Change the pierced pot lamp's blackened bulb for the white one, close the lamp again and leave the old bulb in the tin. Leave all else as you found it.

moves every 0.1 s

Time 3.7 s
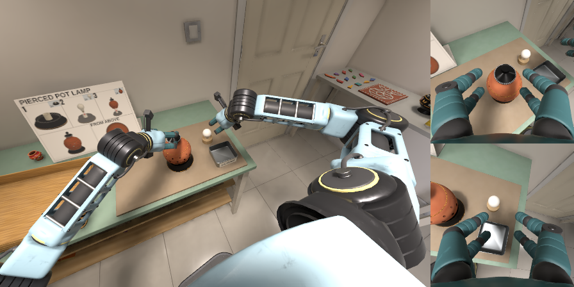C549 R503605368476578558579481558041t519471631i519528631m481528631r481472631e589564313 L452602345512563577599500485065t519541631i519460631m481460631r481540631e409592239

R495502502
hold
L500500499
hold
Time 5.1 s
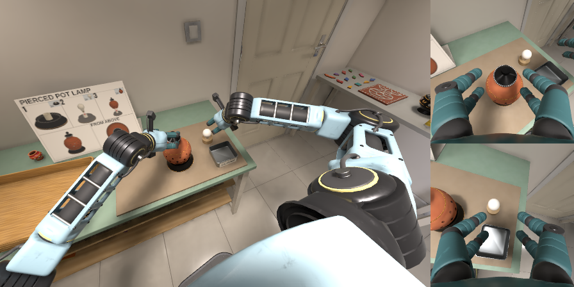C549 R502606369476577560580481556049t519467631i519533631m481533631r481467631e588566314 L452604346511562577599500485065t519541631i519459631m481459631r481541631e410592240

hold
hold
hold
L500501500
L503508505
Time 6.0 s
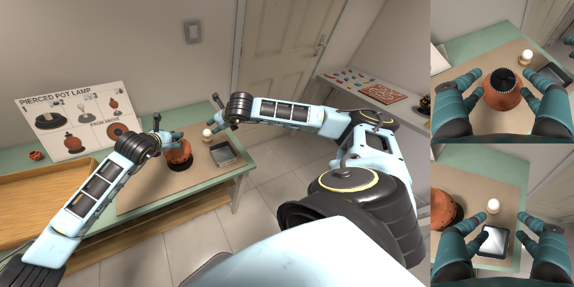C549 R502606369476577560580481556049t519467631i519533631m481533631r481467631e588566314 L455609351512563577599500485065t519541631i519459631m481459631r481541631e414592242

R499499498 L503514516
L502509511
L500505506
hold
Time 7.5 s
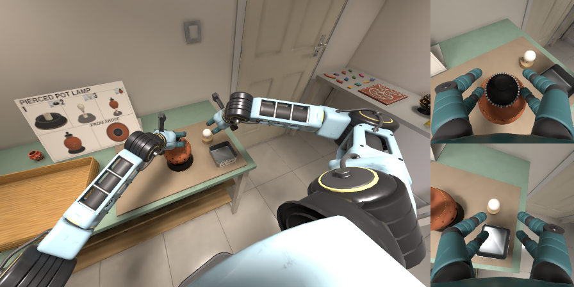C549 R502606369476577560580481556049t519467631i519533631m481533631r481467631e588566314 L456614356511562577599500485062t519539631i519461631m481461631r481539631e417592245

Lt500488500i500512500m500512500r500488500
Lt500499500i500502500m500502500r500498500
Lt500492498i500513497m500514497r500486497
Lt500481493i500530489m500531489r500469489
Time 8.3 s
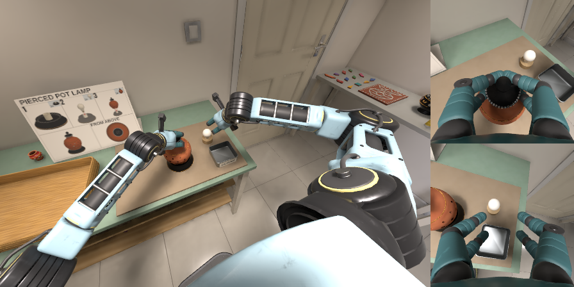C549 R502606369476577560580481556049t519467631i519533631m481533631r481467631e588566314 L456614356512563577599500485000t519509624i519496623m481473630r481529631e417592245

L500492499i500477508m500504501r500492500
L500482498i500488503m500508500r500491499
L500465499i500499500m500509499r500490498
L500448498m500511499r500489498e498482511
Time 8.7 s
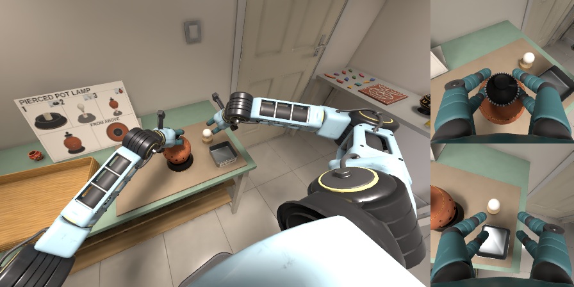C549 R502606369476577560580481556049t519467631i519533631m481533631r481467631e588566314 L456609356511562577599500485033t519524631i519474631m481470632r481529632e417590246

L496438496m500512498r500488498e496478512
L491436492500499500500m500513498e493478510
R498501498496500499500 L478449484500496500500m500514497r500487497
R494505497489499496500 L462471474500493500500r500486497
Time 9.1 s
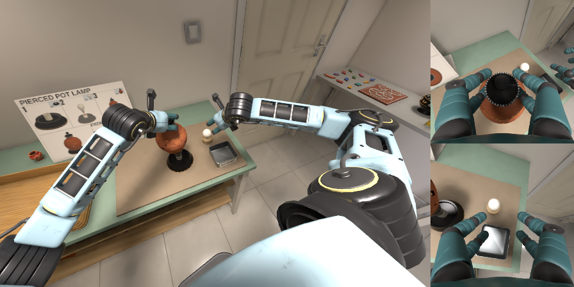C549 R502606369477577559580481557049t519467631i519533631m481533631r481467631e588566314 L453590354511562577599500486032t519524631i519475631m481471633r481529632e414584248

R489507496483498493500e476511515 L449493467500491500500m500515496r500485496
R487509494480497491500 L443509463500490500500m500516496r500484496
R486509494479497490500 L443518463500489500500m500517495r500483495
R487511494479497490500 L446526463499489500500m500518495r500482495e476518457
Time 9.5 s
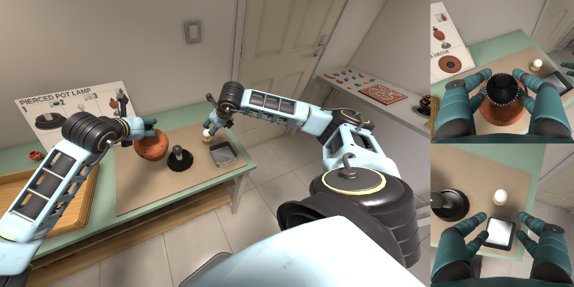C549 R499610368483590541577487562049t519467631i519533631m481533631r481467631e580570319 L436590343502562578600500497032t519524631i519476631m481471632r481529632e404587237

R487510494479497490500 L449532465499489500500m500519494r500481495e480519455
R487510494479497490500 L451537466499489500500r500481494e484518454
R487510494478498490500 L455537470500490500500m500520493r500480494
R487511494478498490500 L462533474500492500500m500521493r500479494
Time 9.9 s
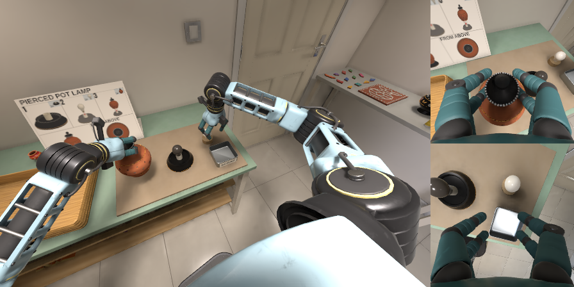C549 R495614366493599516574494567049t519467631i519533631m481533631r481467631e566573324 L419601332493562578600500510032t519524631i519476631m481471632r481528632e397593222

R489509495483498492500 L473523481500494500500m500522493r500478493
R493505496490499496500 Lm500523493
R498501498 L495504495m500524493r500477493
R501500499499500500500 Lm500524492r500476492
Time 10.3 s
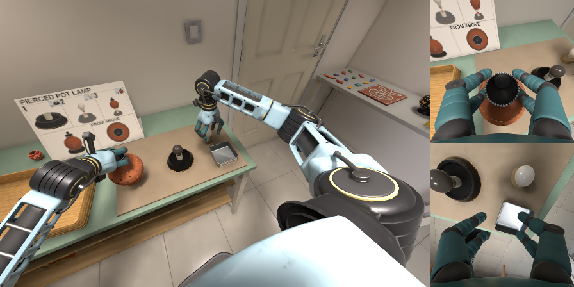C549 R492616364500600500573500569049t519467631i519533631m481533631r481467631e558574326 L412608328489562578599499515032t519524631i519476631m481471632r481528632e396595215

Lm500525492
Lm500526491r500475491
L500498498m500527491r500474491
R497499498 Lm500528491
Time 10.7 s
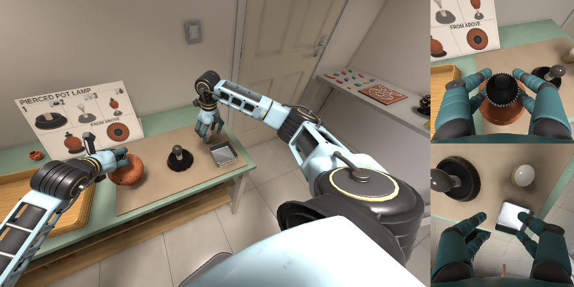C549 R492617365500600500573500569049t519467631i519533631m481533631r481467631e558574327 L412608328489562577599500515032t519524631i519476631m481471631r481528632e396595215

R485499494501501500500 Lr500473490
R470499490501502500500 Lm500529490r500472490
R453499485500504500500 Lm500530490
R442499482500505500500 Lm500531489r500471489
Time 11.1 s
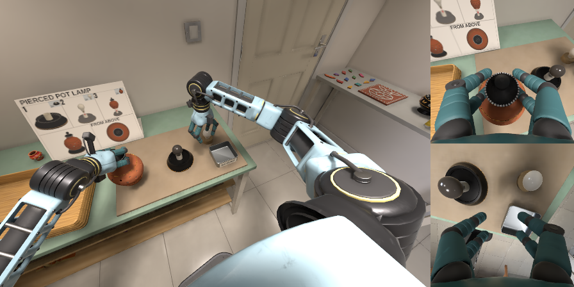C549 R484617362500600500574500567049t519467631i519533631m481533631r481467631e551575327 L412608328488562577599500515032t519524631i519476631m481471632r481528632e396594215

R436501481500505500500 Lr500470489
R436505480501505500500 Lm500532488
R445509483501504501500 Lm500533488r500469488
R458511486501504501500 Lm500534488
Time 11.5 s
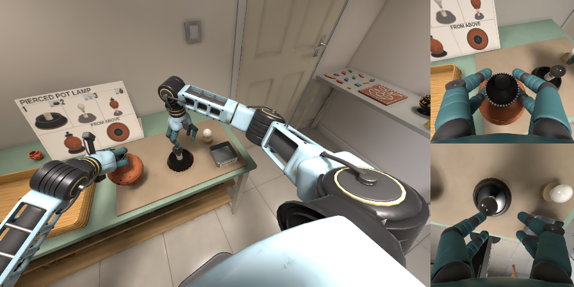C549 R463618356501600499578500563049t519467631i519533631m481533631r481467631e532574326 L412608328488562577599500515032t519524631i519476631m481471632r481528632e396594215

R475509492 Lm500534487r500468487
R488505495 Lm500535487r500467487
Lm500535486
Lm500536486r500466486
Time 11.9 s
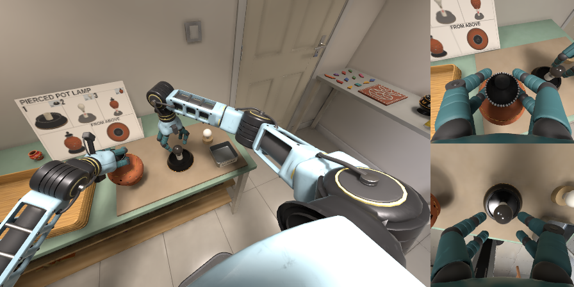C549 R456621354500600500579500561049t519467631i519533631m481533631r481467631e526574325 L412608328489562577599500515032t519524631i519476631m481472632r481528632e396594215

Lm500537485r500465486
Lr500465485
Lm500538484r500464485
Lr500464484
Lm500539483r500463484
hold
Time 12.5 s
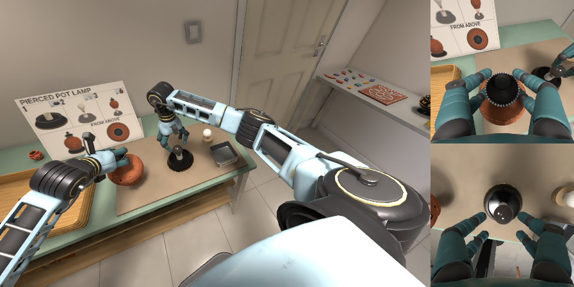C549 R456621354500600500579500561049t519467631i519533631m481533631r481467631e527574325 L412608328489562577599500515032t519524631i519476631m481472632r481528632e396594215

Lm500540483r500462483
Lm500541482r500461482
hold
Lr500460482
R502499499 Lm500541481
Lr500459481
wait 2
R502511500500501500500
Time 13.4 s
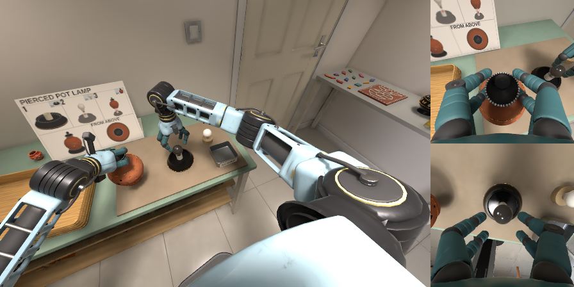C549 R456621354500600500579500561049t519467631i519533631m481533631r481467631e527575325 L412608328489562577599500515032t519524631i519476631m481472632r481528632e396594215

R502522502500503500500
R502530502500504500500
R501530501
R501520499500502500500
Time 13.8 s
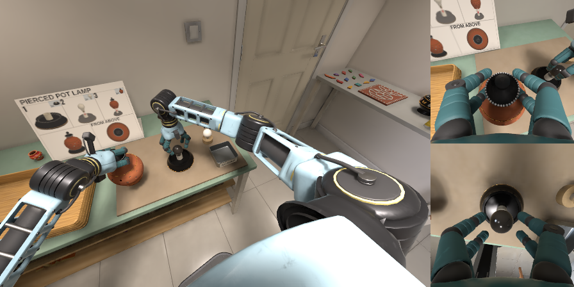C549 R456629355500600500581500558049t519467631i519533631m481533631r481467631e526577324 L412608328489562577599500515032t519524631i519476631m481472632r481528632e396594215

R501510499
R501502499
hold
hold
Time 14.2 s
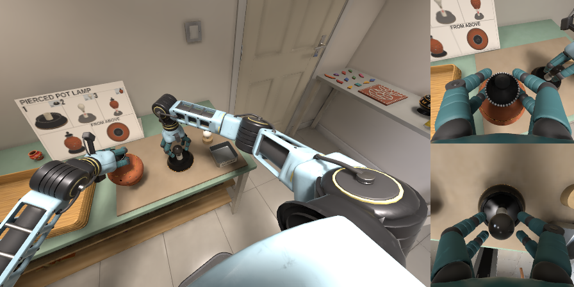C549 R456632355500600500582500558049t519467631i519533631m481533631r481467631e526578323 L412608328489562577599500515032t519524631i519476631m481472632r481528632e396594215

Rt500505500i500495500m500495500r500505500
hold
Rt500505500i500495500m500495500r500505500
Rt500505500i500495500m500495500r500505500
Rt500505500i500495500m500495500r500505500
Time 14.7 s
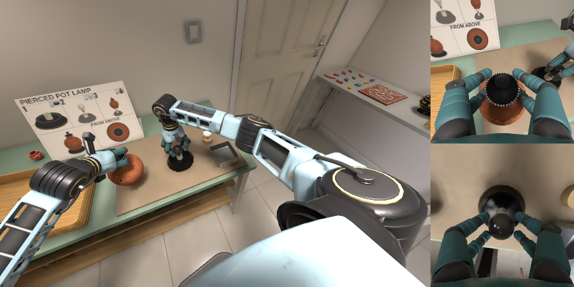C549 R456632355500600500582500558038t519473631i519528631m481528631r481472631e526578323 L412608328489562577599500515032t519524631i519476631m481472632r481528632e396594215

Rt500505500i500495500m500495500r500505500
Rt500504500i500495500m500495500r500505500
Rt500499500i500495500m500495500r500505500
Rt500499500i500495500m500495500r500505500
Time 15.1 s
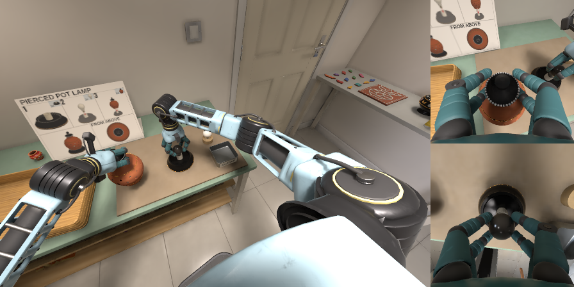C549 R456632355500600500582500558029t519476631i519522631m481522631r481477631e526578323 L412608328489562577599500515032t519524631i519476631m481472632r481528632e396594215

Ri500499500m500495500r500500499
Rt500504499i500495498m500495498r500506498
Rt500510497i500486495m500486495r500516495
Rt500516495i500477491m500478491r500525491
Rt500516495i500476490m500477490r500526490
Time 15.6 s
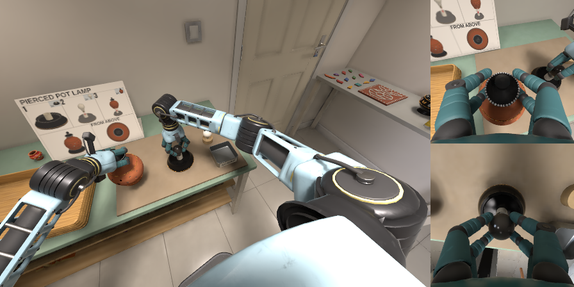C549 R456632355500600500582500558024t519479630i519519631m481518631r481479631e526578323 L412608328489562577599500515032t519524631i519476631m481472632r481528632e396594215

Rt500509498i500484494m500484494r500518494
Ri500484494
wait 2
R501500499
R500501498501497500500
R500501498501478500500
R500500498500457500500t499509497i500482494m500483494r500519493
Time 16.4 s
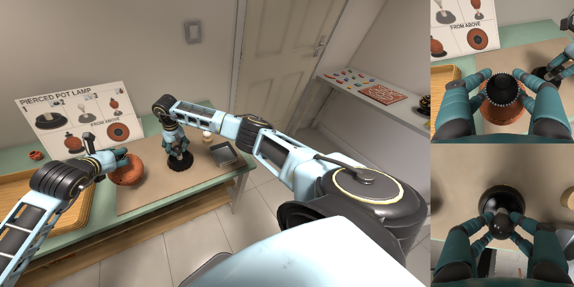C549 R456632355500600500578500562024t519479630i519520631m481518630r481479631e526578323 L412608328489562577599500515032t519524631i519476631m481472632r481528632e396594215

R500500499500440500500t499511496i500480492m500481492r500521492e498497501
R500500499500434500500t499512495i500477490m500479491r500523490
R500500498500432500500i500476490r500524490
R500500498500432500500t499512496
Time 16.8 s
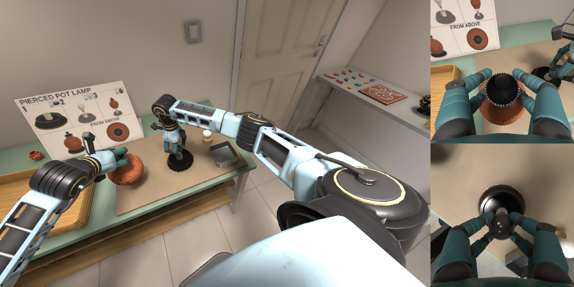C549 R456632355500600500518500598023t520480630i519519631m481518630r481480631e526576324 L412607328489562577599500515032t519524631i519476631m481472632r481528632e396594215

R501500498500432500500i500477491
R501500498500432500500
R501500498499432500500
R501500498499436500500
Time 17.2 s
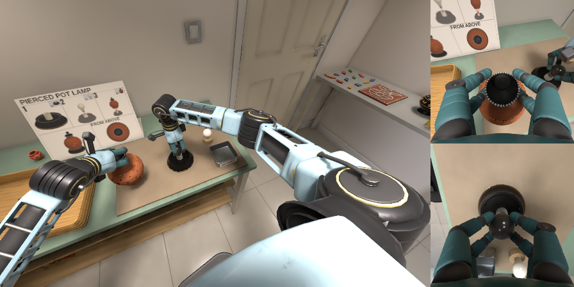C549 R456632355500600501442499581023t520480630i519519631m481518630r481481631e527574325 L412607328489562577599500515032t519524631i519476631m481472632r481528632e396594215

R501500498499454500500
hold
hold
hold
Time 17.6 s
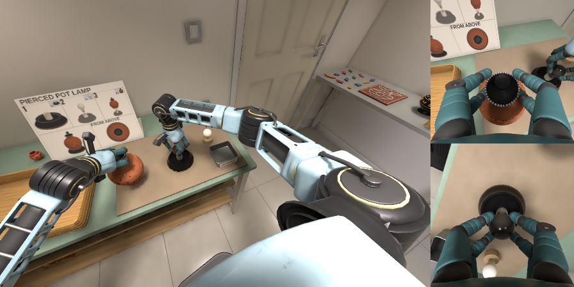C549 R456632355500600500414500552023t520480630i519519631m481518630r481481631e527573325 L412607328489562577599500515032t519524631i519476631m481472632r481528632e396594215

R501500498500500500500
hold
Rt499506498i500488496m500489496r500512496
Rt500501500i500501500m500501500r500501500
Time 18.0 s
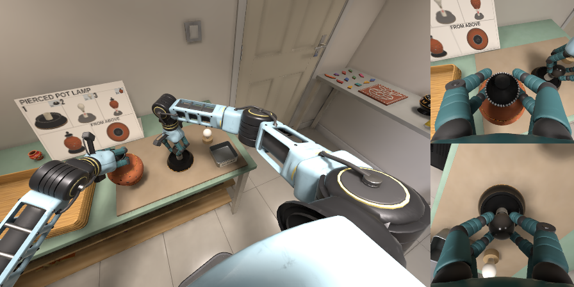C549 R456632355500600500414500551024t520480630i519520631m481519631r481480631e527573326 L412607328489562577599500515032t519524631i519476631m481472632r481528632e396594215

Rt500498500i500502500m500502500r500498500
Rt500496500i500504500m500504500r500496500
hold
Rt500497500
Rt500499500r500498500
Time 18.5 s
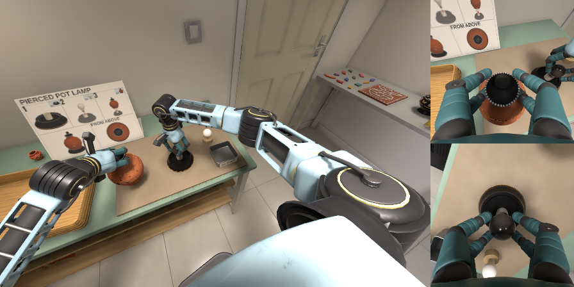C549 R456632355500600500414500552032t520476630i519524631m481523631r481476631e527573325 L412607328489562577599500515032t519524631i519476631m481472632r481528632e396594215

Rt500501500r500499500
R501499499500512500500
R501499499500534500500
R501499499500553500500e496507496
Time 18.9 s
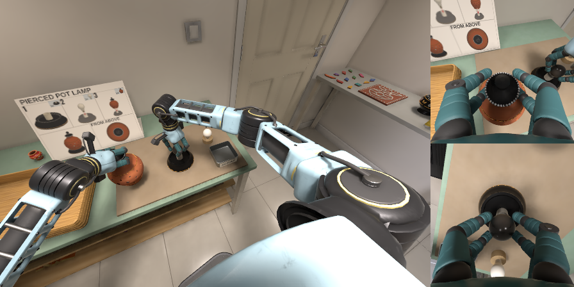C549 R456632355500600500427500569031t520477630i519524631m481523631r481475631e527573325 L412607328489562577599500515032t519524631i519476631m481472632r481528632e396594215

R501499499500564500500
R501499498500568500500t499498501i500502500m500502500r500499500
R501499498501569500500m500503500r500498500
R501499499501569500500t499498501
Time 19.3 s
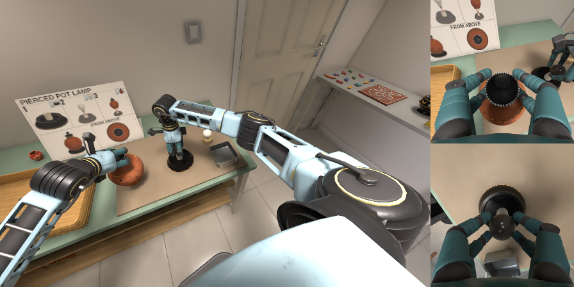C549 R456632355500600500498500600034t519475631i519526631m481525631r481474631e527576324 L412608328489562577599500515032t519524631i519476631m481472632r481528632e396595215

R501499499500568500500t500498500
R501499499500568500500
R501499499500568500500t500499500
R501499499501569500500e496509495
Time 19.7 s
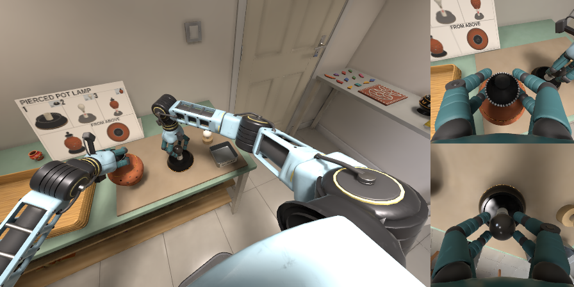C549 R456632355500600500570500571036t519474631i519526631m481526631r481474631e526577324 L412608328489562577599500515032t519524631i519476631m481472632r481528632e396595215

R501499499501569500500
R501499498500569500500
R501500498500568500500
R501500498500568500500
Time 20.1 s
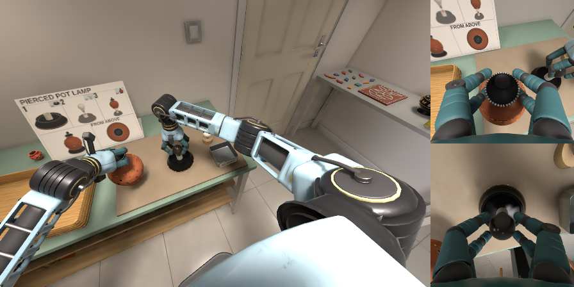C549 R456632355500600500600500498036t519473631i519526631m481526631r481474631e526580322 L412608328489562577599500515032t519524631i519476631m481472632r481528632e396594215

R501499499501568500500
R501499499500569500500
R501499499500569500500e494509493
R501499499500568500500
